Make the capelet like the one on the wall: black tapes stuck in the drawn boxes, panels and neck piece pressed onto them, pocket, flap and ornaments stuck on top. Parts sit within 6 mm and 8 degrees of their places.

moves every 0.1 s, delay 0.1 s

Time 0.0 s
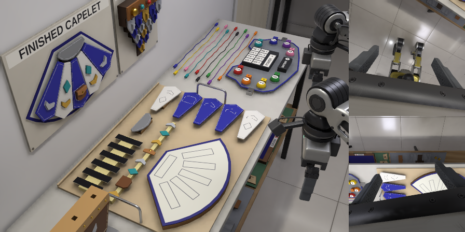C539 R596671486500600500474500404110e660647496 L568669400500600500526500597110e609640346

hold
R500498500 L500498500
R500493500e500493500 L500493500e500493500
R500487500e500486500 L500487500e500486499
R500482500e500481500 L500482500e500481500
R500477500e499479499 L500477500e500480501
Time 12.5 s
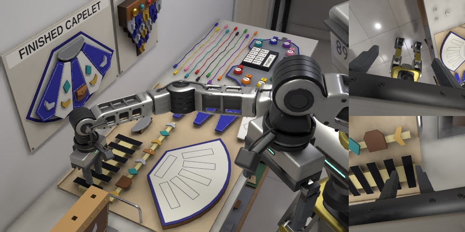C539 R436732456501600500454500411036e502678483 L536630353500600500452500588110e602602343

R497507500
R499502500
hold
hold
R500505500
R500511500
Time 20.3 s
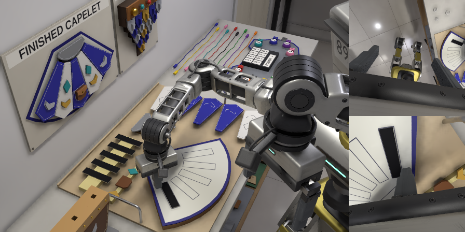C539 R479735454500600500414500449000e519677514 L536630353500600500452500588110e603602343

R447499517500481500500
R446500518500480501500
R445500518500480501500
R447501517500481501500
R452501516500483501500
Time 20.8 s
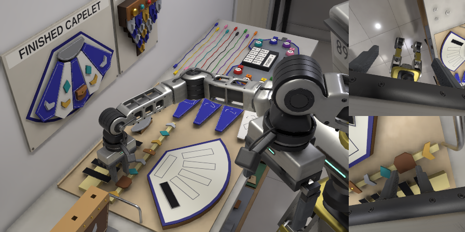C539 R450735464501600500438500421036e511679502 L536630353500600500452500588110e603602343

R458500514500485501500
R470500509501489501500
R482501505501493501500
R491501502
R497501501
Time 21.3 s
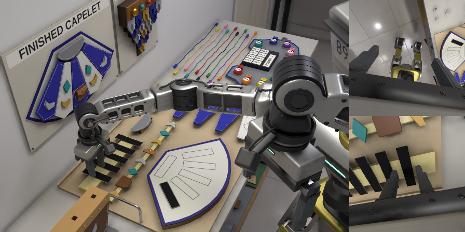C539 R436735469500600500453500412036e505679490 L536630353500600500452500588110e603602343

hold
hold
R500505500
R500510500
R500512500
R500510500
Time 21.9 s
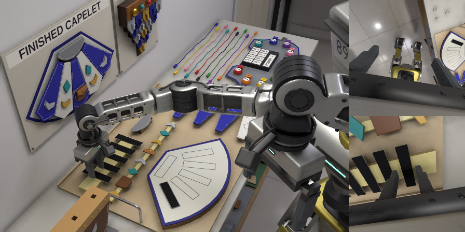C539 R436738469500600500453500412036e505680490 L536630353500600500452500588110e602602343

R500507500
R500504500
hold
R500500500500500500474
hold
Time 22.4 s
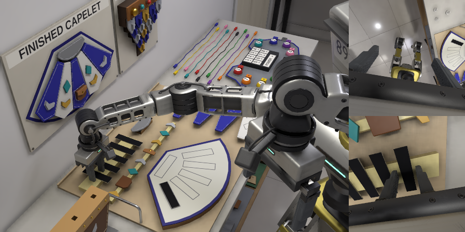C539 R436741469500600500453500412030e505681490 L536630353500600500452500588110e602602343

hold
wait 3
R501493500
R505487499500501500500
R520485496500503500500
R536489493500505500500
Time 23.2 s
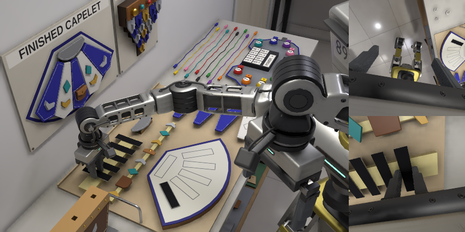C539 R438737468500600500452500412022e507680495 L536630353500600500452500588110e602602343

R549494491500507499500
R557498489500508499500
R562500488499509499500
R565500487499510499500
R566500487500510499500
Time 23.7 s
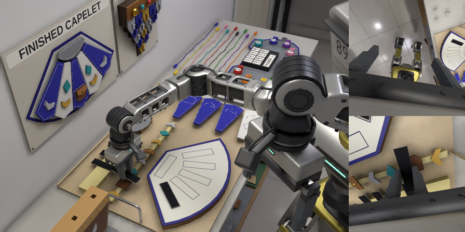C539 R467735463499600500440500420022e520677515 L536630353500600500452500588110e602602343

R567501487500510499500
R563502488500509499500
R556502489499508499500
R542502492499506499500
R527503495500504499500
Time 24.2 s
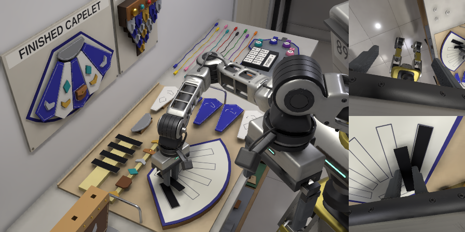C539 R499735456499600500428500431022e528673522 L536630353500600500452500588110e602602343

R514502497500502499500
R505501498500501499500
hold
hold
R500501500
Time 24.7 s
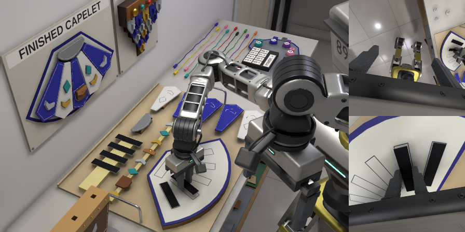C539 R505736455500600500426501433022e528674522 L536630353500600500452500588110e602602343

R500504500
R500507500
R500508500
R500506500
R499504500
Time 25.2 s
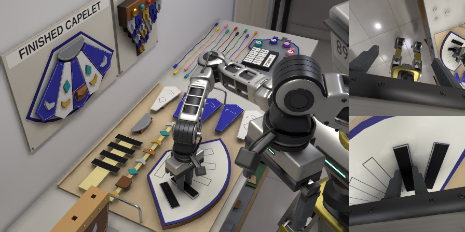C539 R505739455500600501426501433022e527674522 L536630353500600500452500588110e602602343

R499502500500500500510
R500501500500500500509
hold
hold
R500499500
R500497500
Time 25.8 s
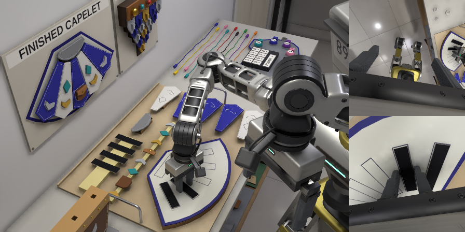C539 R504739455500600500426501433031e527674522 L536630353500600500452500588110e602602343

R500495500
hold
hold
R500500500500500500468
hold
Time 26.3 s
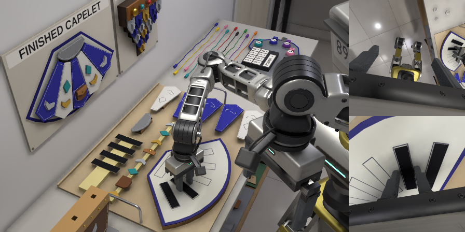C539 R504738455500600500426501433031e527674522 L536630353500600500452500588110e602602343

hold
hold
hold
R500502501
R500503501
R500504500
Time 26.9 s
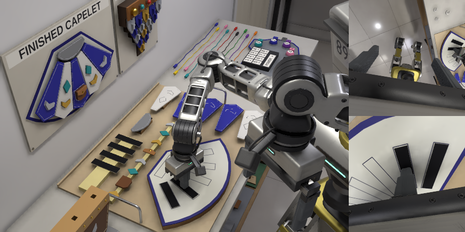C539 R504739455500600500426500433000e528674522 L536630353500600500452500588110e602602343

R500503499
R500500499
R499497500
R497497502
R496498505
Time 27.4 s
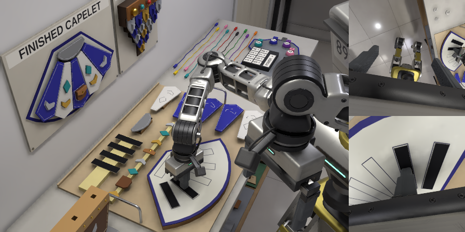C539 R504738455500600500426501433000e528674522 L536630353500600500452500588110e602602343

R497501504
R498503502
R499504501
R500504500
hold
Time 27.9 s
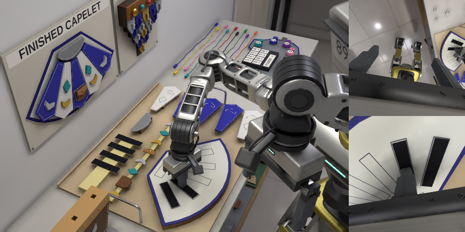C539 R503739456500600500426500433000e528674523 L536630353500600500452500588110e602601343

R501503500500500500500
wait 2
R499497500
R495492502500499500500
R480490507500496500500
R463491513500494500536
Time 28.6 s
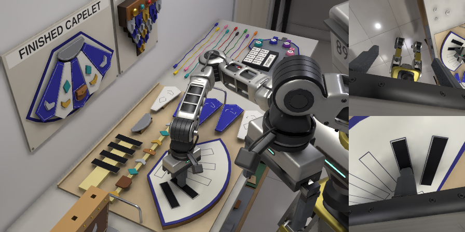C539 R501737457500600500427500432000e528673523 L536630353500600500452500588110e602602343

R450495517500492500500
R444498520500491500500e489502491
R442499521500491500500e486502488
R441499521500491501500
R441500521500490501500
